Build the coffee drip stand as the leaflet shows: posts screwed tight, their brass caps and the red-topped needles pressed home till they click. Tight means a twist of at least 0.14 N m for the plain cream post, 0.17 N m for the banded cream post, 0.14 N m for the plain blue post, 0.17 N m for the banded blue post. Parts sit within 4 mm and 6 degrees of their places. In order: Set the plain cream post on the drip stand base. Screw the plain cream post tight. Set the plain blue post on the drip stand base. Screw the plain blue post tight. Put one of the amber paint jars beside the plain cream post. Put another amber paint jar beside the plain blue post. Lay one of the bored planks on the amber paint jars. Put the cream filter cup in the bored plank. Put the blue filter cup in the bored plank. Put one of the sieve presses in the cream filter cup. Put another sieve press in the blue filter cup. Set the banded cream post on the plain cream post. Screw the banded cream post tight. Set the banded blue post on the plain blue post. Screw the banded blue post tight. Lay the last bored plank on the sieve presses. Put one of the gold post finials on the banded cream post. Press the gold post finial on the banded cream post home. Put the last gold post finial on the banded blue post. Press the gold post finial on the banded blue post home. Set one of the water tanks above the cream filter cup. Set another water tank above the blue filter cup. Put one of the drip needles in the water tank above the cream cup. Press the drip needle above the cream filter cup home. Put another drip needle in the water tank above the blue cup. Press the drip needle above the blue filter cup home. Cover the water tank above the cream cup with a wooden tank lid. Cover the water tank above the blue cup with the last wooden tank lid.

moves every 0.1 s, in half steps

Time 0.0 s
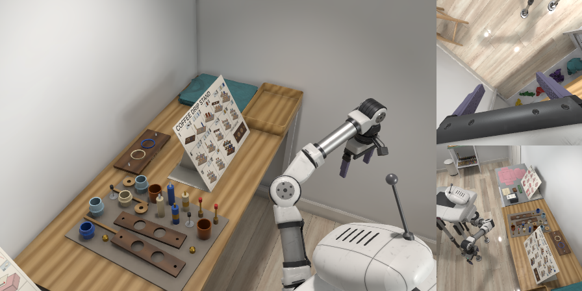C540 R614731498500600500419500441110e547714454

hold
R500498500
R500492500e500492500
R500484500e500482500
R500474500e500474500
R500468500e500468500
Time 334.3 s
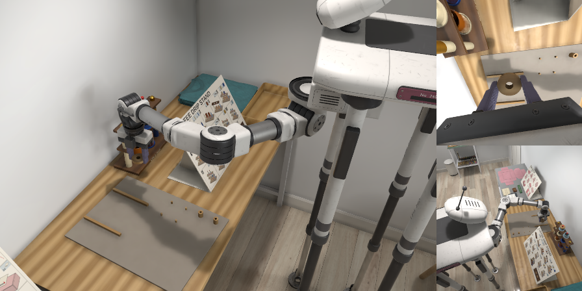C540 R427738518500600500593500463046e497673457

R494440598
R494440598500502500500
R494440598
R492440598
R494440598
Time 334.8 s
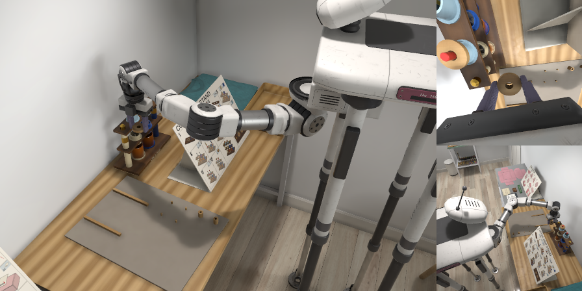C540 R426724541500600500593500462046e488666474

R494440598
R493440596
R494442598
R492446600
R493456602500502500500
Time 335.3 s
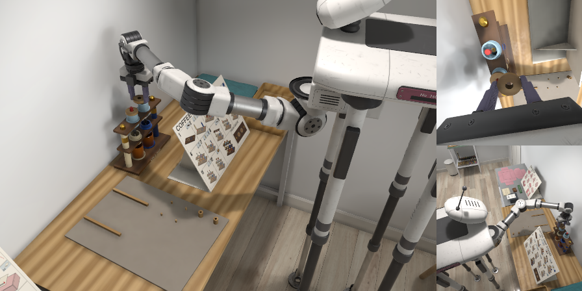C540 R424708568500600500593500462046e482660496

R493470602
R495500583
R495528561
R497540531
R499532513
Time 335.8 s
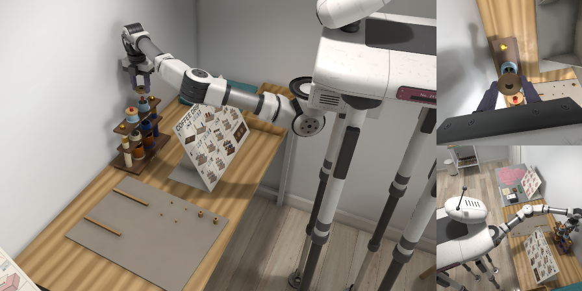C540 R423711584500600500592500462046e480662515

R500518502
hold
hold
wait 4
R500508500
R500516500
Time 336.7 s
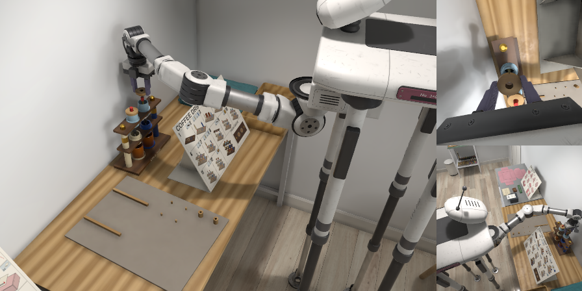C540 R423713584500600500592500461046e480664514

R500522500
R500524500
R500530498
R500536498
R500536500
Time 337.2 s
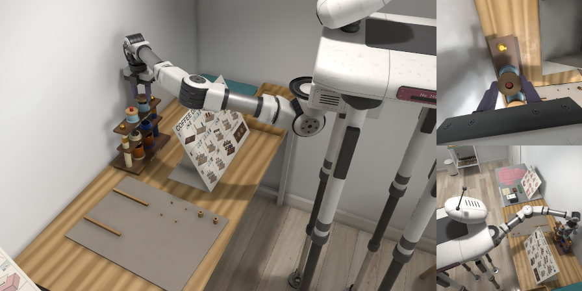C540 R423720584500600500592500461046e479667513

R500530502
R500518500
R500506500
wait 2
R500500500500500500512
hold
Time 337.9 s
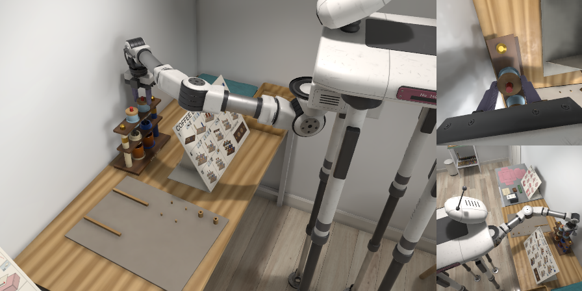C540 R423723584500600500592500461046e479669513

hold
hold
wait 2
R500488500
R500468500
R500440500
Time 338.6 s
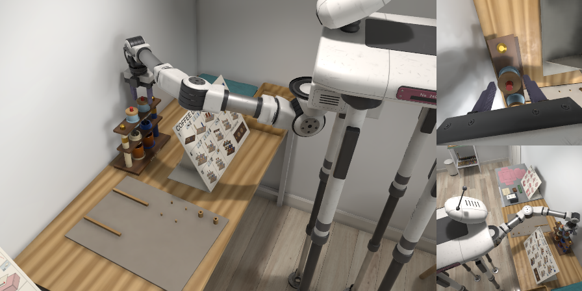C540 R423721584500600500592500461058e479667513

R502414500
R517402492500500500508
R542406478
R564430467500500500521
R575458460
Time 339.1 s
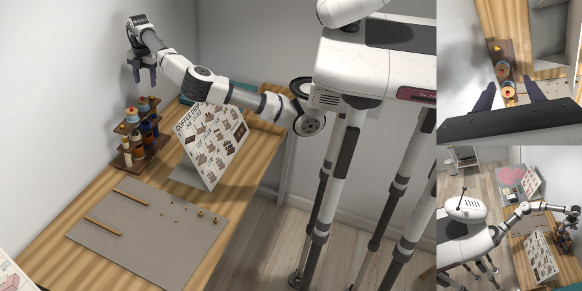C540 R430699581500600501592501461058e482656507

R566482466
R548494475
R525498486
R511502493
hold
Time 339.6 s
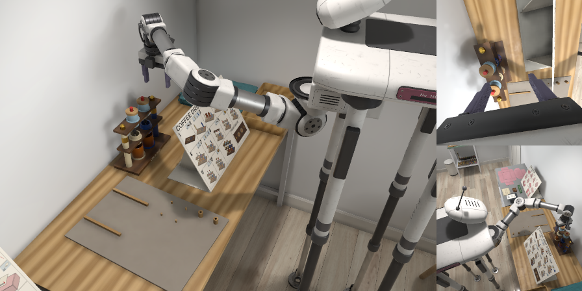C540 R441697575499600501592501461079e485653497

hold
hold
hold
hold
hold
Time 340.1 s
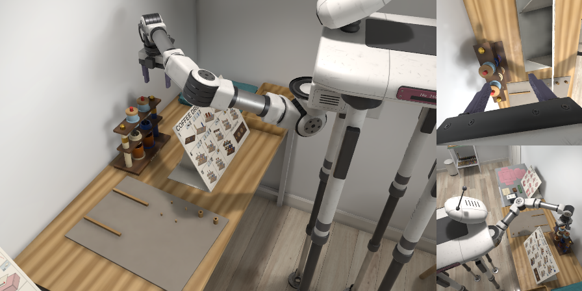C540 R441697575500600500592500461079e485653497

hold
hold
hold
hold
hold
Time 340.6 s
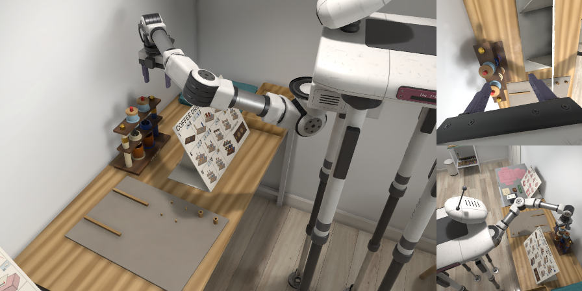C540 R441697575500600500592500461079e485653497

done
